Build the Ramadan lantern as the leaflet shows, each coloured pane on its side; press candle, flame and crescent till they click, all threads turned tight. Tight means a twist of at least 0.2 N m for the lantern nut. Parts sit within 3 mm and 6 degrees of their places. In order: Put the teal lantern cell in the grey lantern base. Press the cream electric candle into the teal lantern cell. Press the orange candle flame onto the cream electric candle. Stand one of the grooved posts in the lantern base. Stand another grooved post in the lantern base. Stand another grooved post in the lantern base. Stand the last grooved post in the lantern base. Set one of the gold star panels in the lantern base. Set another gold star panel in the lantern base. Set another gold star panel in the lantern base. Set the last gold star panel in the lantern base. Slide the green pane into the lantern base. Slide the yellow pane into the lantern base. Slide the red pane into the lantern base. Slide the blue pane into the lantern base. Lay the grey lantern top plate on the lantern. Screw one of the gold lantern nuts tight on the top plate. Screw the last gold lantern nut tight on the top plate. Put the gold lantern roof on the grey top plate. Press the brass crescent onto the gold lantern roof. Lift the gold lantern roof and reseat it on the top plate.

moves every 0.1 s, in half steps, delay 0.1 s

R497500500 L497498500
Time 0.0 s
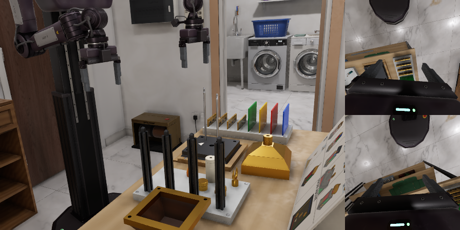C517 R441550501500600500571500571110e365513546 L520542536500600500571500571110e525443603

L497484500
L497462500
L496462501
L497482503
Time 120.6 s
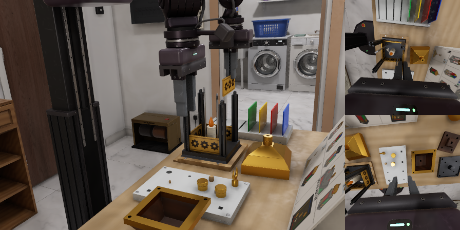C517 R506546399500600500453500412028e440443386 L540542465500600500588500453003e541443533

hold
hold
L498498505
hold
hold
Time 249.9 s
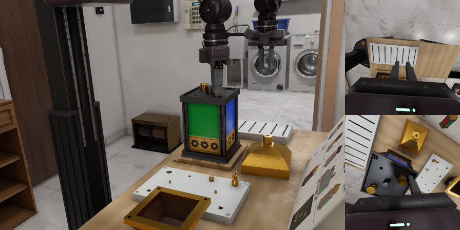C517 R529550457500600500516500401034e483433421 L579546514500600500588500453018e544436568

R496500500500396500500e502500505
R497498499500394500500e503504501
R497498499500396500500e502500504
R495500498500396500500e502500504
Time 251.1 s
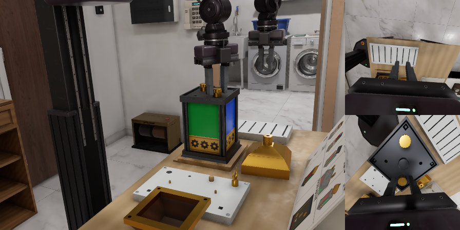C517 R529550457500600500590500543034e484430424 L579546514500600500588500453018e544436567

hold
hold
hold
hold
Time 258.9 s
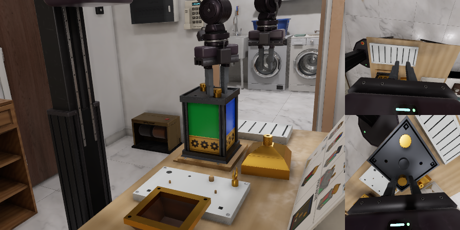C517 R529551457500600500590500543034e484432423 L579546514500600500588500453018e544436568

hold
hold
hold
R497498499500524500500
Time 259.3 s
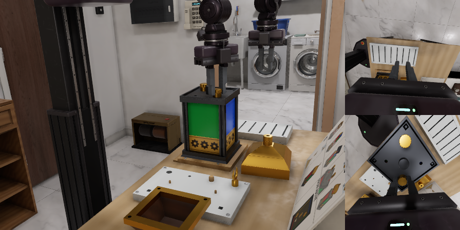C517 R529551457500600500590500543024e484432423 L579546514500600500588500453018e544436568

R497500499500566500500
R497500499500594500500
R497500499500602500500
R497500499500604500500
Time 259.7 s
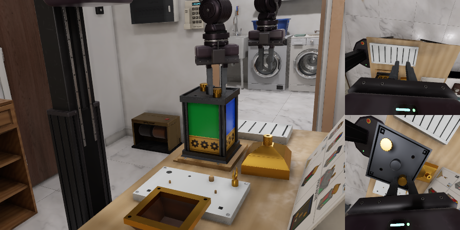C517 R529551457500600500598500482024e482437419 L578546514500600500588500453018e544436568

R497500499500604500500
R497500499500604500500
R497500499500604500500
R497500499499604498500
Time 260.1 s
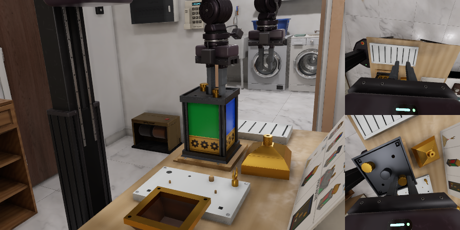C517 R529551457500600500564500423024e480443416 L579546514500600500588500453018e544436568

R497500499499604498500
R497500499500604500500
R497500499499602498500
R497500499499604498500
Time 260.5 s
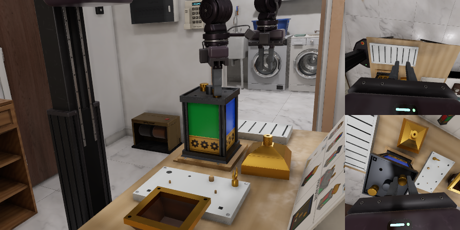C517 R529551457500600500490500401024e478450414 L579546514500600500588500453018e544436568

R497500499500604500500e496522502
R497500499500604500500
R497500499500604500500e496516502
R497500499500604500500e499508503
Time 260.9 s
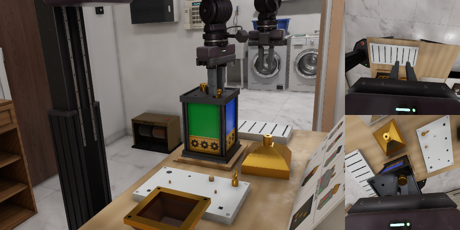C517 R529551457500600500422500438024e476456413 L579546514500600500588500453018e544436568

R497500499500604500500e502502504
R497500499500604500500e505502506
R497500499500604500500e505502506
R497500499500604500500e505502506
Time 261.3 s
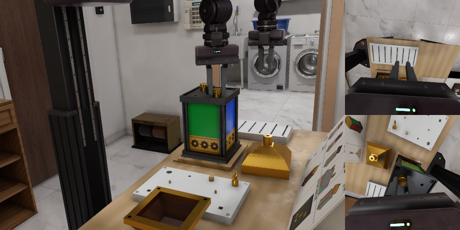C517 R529551457500600500401500512024e476457413 L578546514500600500588500453018e544436567

R497500499500604500500e502502504
R497500499500604500500e502502504
R497500499500604500500e505502506
R497500499500604500500e502504504
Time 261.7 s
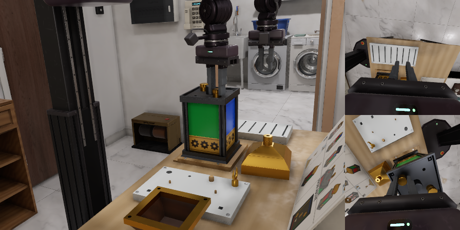C517 R529551457500600500439500579024e476457413 L579546514500600500588500453018e544436567

R497500499500604500500e504498505
R497500499500604500500e504498505
R497500499500604500500
R497500499500582500500
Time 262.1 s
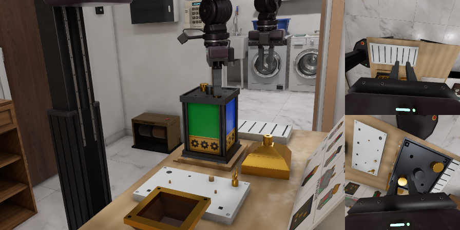C517 R529551457500600500514500599024e476457413 L579546514500600500588500453018e544436567

R497500499500538500500
hold
hold
R497500499500500500511
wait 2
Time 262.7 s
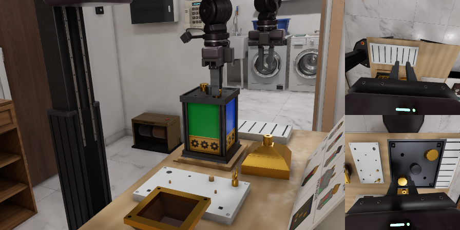C517 R529551457500600500540500592024e475459413 L578546514500600500588500453018e544436568

hold
R496498500500492500500
R496496500500456500500
R496498500500418500500
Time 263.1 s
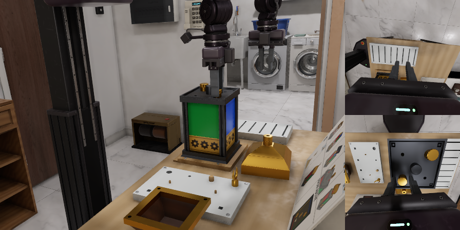C517 R530551457500600500537500593035e475459413 L579546514500600500588500453018e544436568

R496498502500400500500e515472509
R497498499500396500500
R497498499500396500500
R496500500500396500500
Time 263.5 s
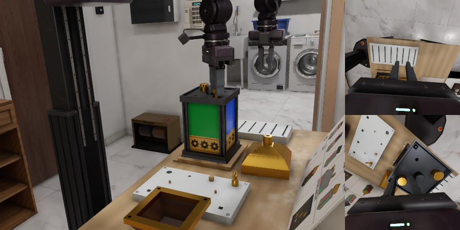C517 R529551457500600500460500591035e477453413 L579546514500600500588500453018e544436568

R497498499500396500500e510470508
R497498499500396500500
R497498499500396500500
R496498500500396500500e513472514
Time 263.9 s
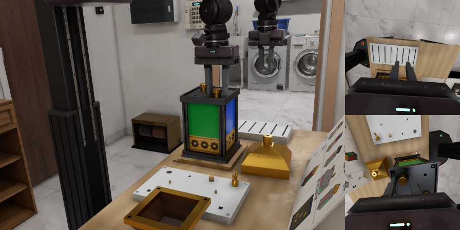C517 R530551457500600500406500535035e479447415 L579546514500600500588500453018e544436568

R497498499500396500500
R497498499500396500500
R496498500500398500500e513468518
R496498500502398499500
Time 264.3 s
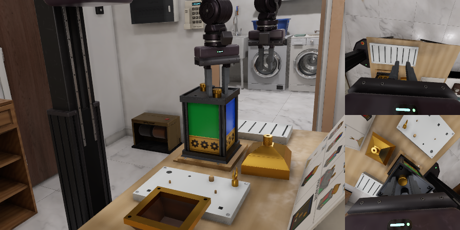C517 R530551457500600500406500467035e481441417 L579546514500600500588500453018e544436568

R497498499502396499500
R497498497500396500500
R497498499500396500500e509484516
R496498500500396500500e502498505
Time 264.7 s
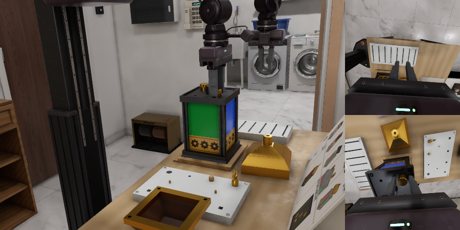C517 R529551457500600500466500406035e483434421 L579546514500600500588500453018e544436567

R497500499500396500500e503506501
R497500499500396500500e501502502
R497498497500396500500e503502503
R496498500500396500500e500504500
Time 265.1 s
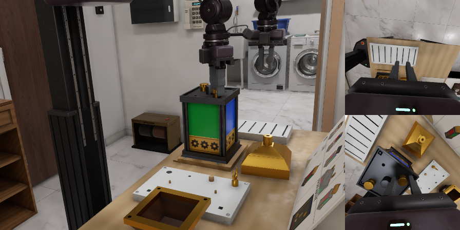C517 R530551457500600500534500406035e483433421 L579546514500600500588500453018e544436568

R497498499502398499500e502506499
R496500500500396500500e501504502
R499498498500396500500e504500505
R496500500500396500500e502500505
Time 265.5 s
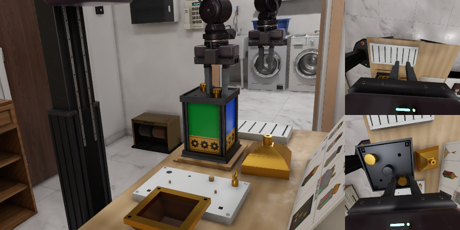C517 R530551457500600500591500459035e483434421 L579546514500600500588500453018e544436568

R497498499500396500500e503492507
R496500500500404500500
R497496499500440500500
hold
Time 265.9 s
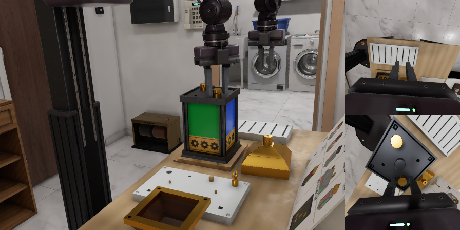C517 R530551457500600500594500534035e484431423 L579546514500600500588500453018e544436568

hold
R497498499502500499466
hold
hold
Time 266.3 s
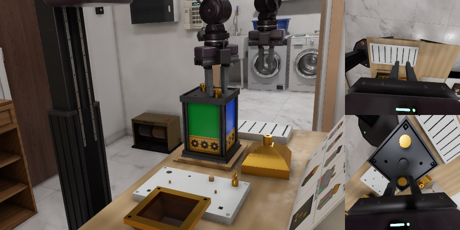C517 R529551457500600500591500543035e484431423 L579546514500600500588500453018e544436568

hold
hold
hold
R496498500500508500500
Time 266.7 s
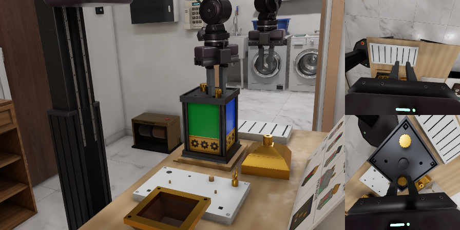C517 R529551457500600500591500542024e484431423 L579546514500600500588500453018e544436568

R496498502500544500500
R496500502500582500500
R498500501500600500500
R498500501500602500500
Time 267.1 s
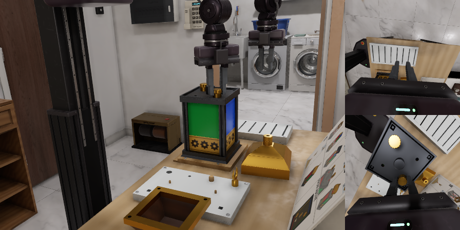C517 R529551457500600500599500512024e483434421 L579546514500600500588500453018e544436568

R498500501500602500500
R498500501500604500500
R498500501500602500500
R498500501500602500500
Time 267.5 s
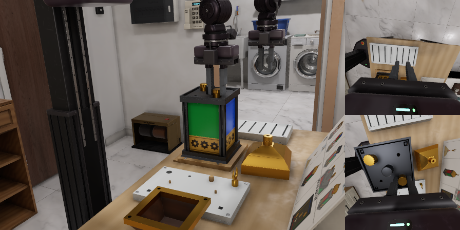C517 R529551457500600500579500438024e481441417 L579546514500600500588500453018e544436568

R498500501500604500500
R498500501500604500500
R498500501500602500500
R498500501500602500500
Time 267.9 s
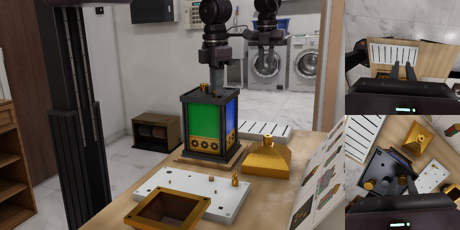C517 R529551457500600500513500401024e479448414 L578546514500600500588500453018e544436568

R497500499500602500500
R497500499500602500500e496520502
R497500499500602500500
R497500499500602500500
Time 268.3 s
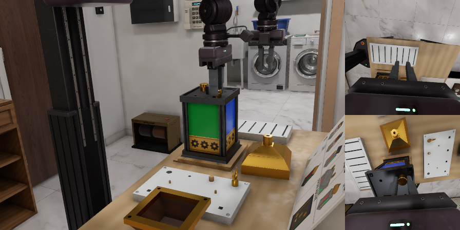C517 R529551457500600500439500420024e477454413 L579546514500600500588500453018e544436568

R497500499500602500500e500514504
R497500499500604500500
R497500499500602500500e504500505
R497500499500602500500
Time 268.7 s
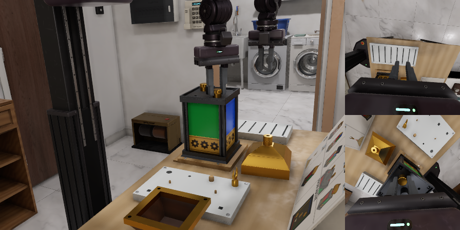C517 R529551457500600500400500496024e476457413 L579546514500600500588500453018e544436567

R497500499500602500500e504498505
R497500499500602500500
R497500499500602500500e504498505
R497500499500604500500
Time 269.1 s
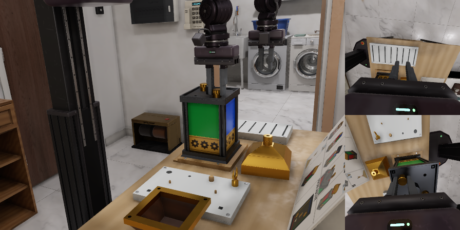C517 R529551457500600500426500567024e476457413 L579546514500600500588500453018e544436568

R497500499500604500500e504498505
R495500498500604500500
R496498500500604500500e504498505
R496498500500598500500
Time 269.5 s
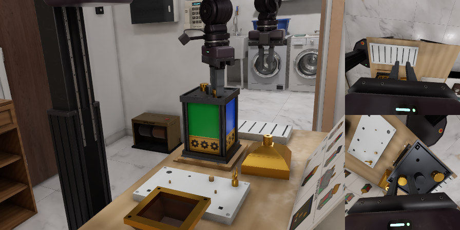C517 R530551457500600500493500600024e476457413 L579546514500600500588500453018e544436568

R496498500500562500500
R496498500500524500500
hold
hold
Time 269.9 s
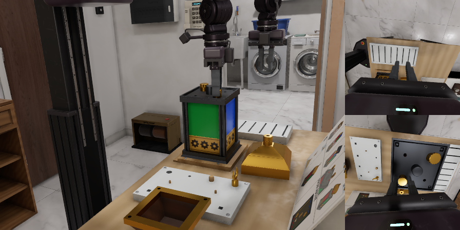C517 R529551457500600500530500595024e475459413 L579546514500600500588500453018e544436568

R497498499500500500510
hold
hold
hold
hold
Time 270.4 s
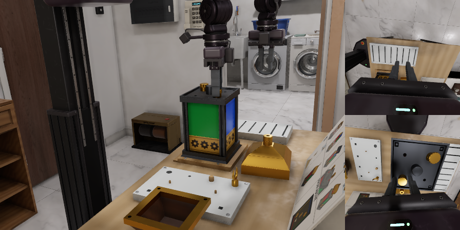C517 R529551457500600500531500595034e475459413 L579546514500600500588500453018e544436568

hold
R496500500500492500500
R496500500500454500500e505482502
R496498500500412500500
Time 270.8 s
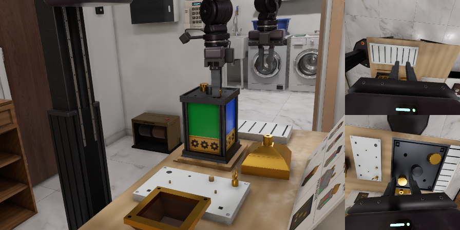C517 R529551457500600500524500597034e475459413 L579546514500600500588500453018e544436568

R497496499500394500500
R497498499500392500500e512470508
R497498499502392499500
R497498499500392500500
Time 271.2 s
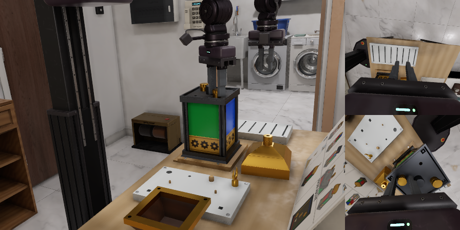C517 R529551457500600500448500585034e478452414 L579546514500600500588500453018e544436568

R497500499500392500500
R497498499500392500500e513468514
R496498500500390500500
R497498499500398500500
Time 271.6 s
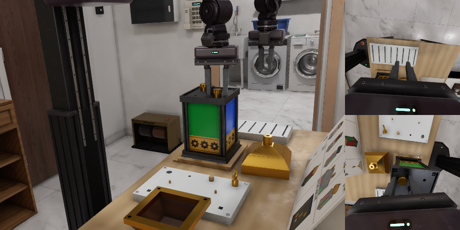C517 R530551457500600500402500519034e480446415 L579546514500600500588500453018e544436568

R496498500502438499500
R497498499502480499500
hold
R497500497500500500466
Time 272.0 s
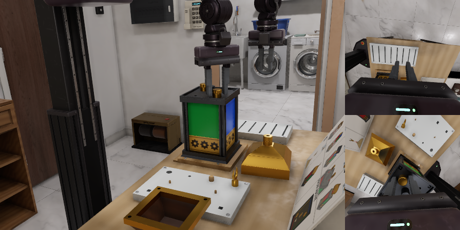C517 R530551457500600500402500480034e481442417 L579546514500600500588500453018e544436568

R496498500
R496498500
hold
hold
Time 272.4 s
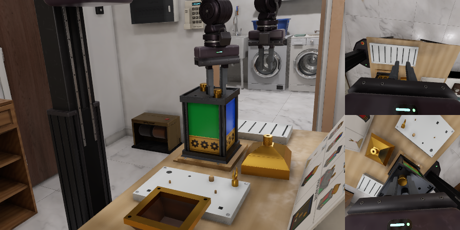C517 R529551457500600500402500480024e481442417 L579546514500600500588500453018e544436567

hold
R497498499499508498500
R497498499499548498500e500510500
R497498499500582500500
R497498499500562500500
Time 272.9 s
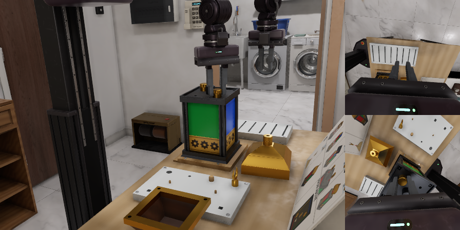C517 R529551457500600500400500503025e480444416 L579546514500600500588500453018e544436568

R497498499500524500500
hold
hold
hold
hold
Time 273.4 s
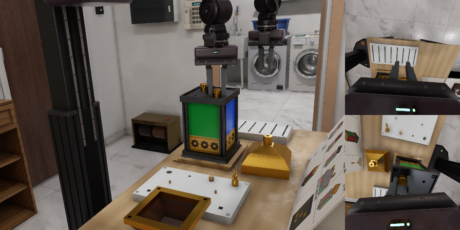C517 R529551457500600500402500521024e480445415 L579546514500600500588500453018e544436568

hold
hold
R498500496500502500510
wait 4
R496498500
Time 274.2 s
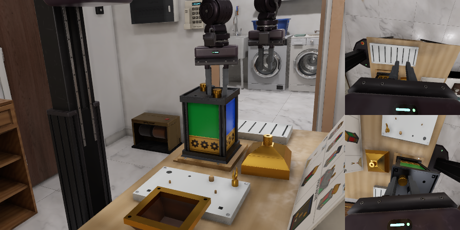C517 R530551457500600500402500522034e480445415 L579546514500600500588500453018e544436567

hold
hold
hold
hold
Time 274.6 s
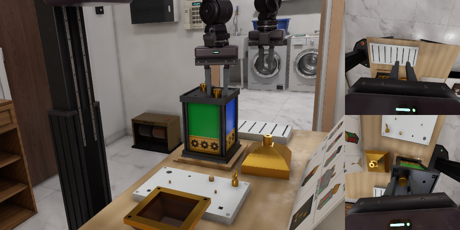C517 R529551457500600500402500522034e480445415 L579546514500600500588500453018e544436568

R497482499500498500500
R499466498500496500503
R505456496499490498500
R507456492497482497500
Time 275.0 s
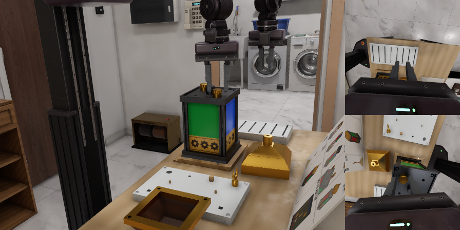C517 R530548457500600500402500521034e480443415 L579546514500600500588500453018e544436567

R515468489497474497500
R519486489495468498500
R521496488495466498500
R522500486494466496503
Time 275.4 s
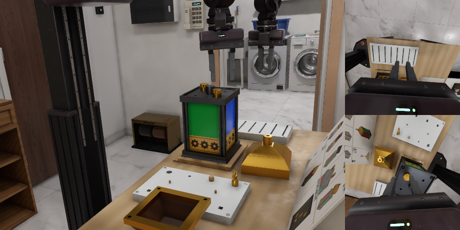C517 R533541455502600497400502502037e480438416 L578546514500600500588500453018e544436568

R522502486494466496500e510486517
R520504486494466496500
R521502488494466496500
R521504488495466498503
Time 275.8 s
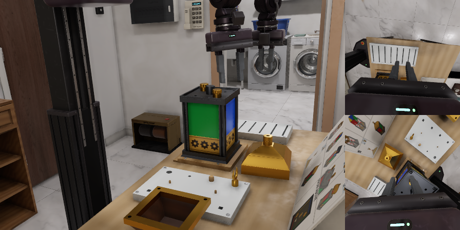C517 R539542452506600493403504476040e482435419 L579546514500600500588500453018e544437568

R521504488495466498500
R520504486496466495500
R523504487496464495500
R520506486494466496503
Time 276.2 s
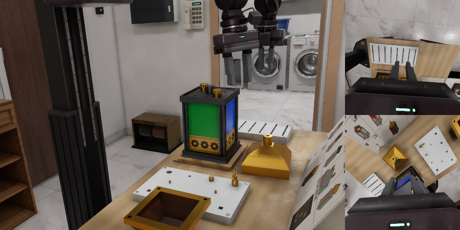C517 R545543449510599491415504448043e484434422 L579546514500600500588500453018e544436568

R521510488494466496500
R521512488494466496500
R519514489496466495500
R517520490496466495503e503522503
